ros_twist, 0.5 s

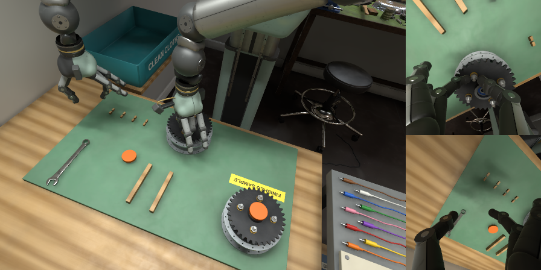R 466 -390 145, -1 0 -100, -64 77 0, 58, tips 0 -39 145, 23 103 129, 0 37 146, -23 101 131. L 428 -96 104, 0 0 -100, -66 -75 -1, 12, tips 0 16 144, 23 -83 143, 0 -13 145, -23 -87 141. Base. Camera 869 65 626, -64 -15 -76, -34 94 10

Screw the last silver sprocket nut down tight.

right_twist: {linear: {x: 0.000, y: 0.000, z: 0.000}, angular: {x: 0.00, y: 0.00, z: 0.00}}
right_gripper: {position: 0.058}
right_thumb: {thumb_x: 0.000, thumb_y: 0.000, thumb_z: 0.000}
right_index: {index_x: 0.000, index_y: 0.000, index_z: 0.000}
right_middle: {middle_x: 0.000, middle_y: 0.000, middle_z: 0.000}
right_ring: {ring_x: 0.000, ring_y: 0.000, ring_z: 0.000}
left_twist: {linear: {x: -0.004, y: 0.000, z: -0.005}, angular: {x: -0.01, y: 0.01, z: 1.03}}
left_gripper: {position: 0.017}
left_thumb: {thumb_x: 0.000, thumb_y: 0.000, thumb_z: 0.000}
left_index: {index_x: 0.000, index_y: -0.023, index_z: -0.017}
left_middle: {middle_x: 0.000, middle_y: -0.003, middle_z: 0.003}
left_ring: {ring_x: 0.000, ring_y: -0.019, ring_z: -0.015}
cmd_vel: {linear: {x: 0.000, y: 0.000}, angular: {z: 0.000}}
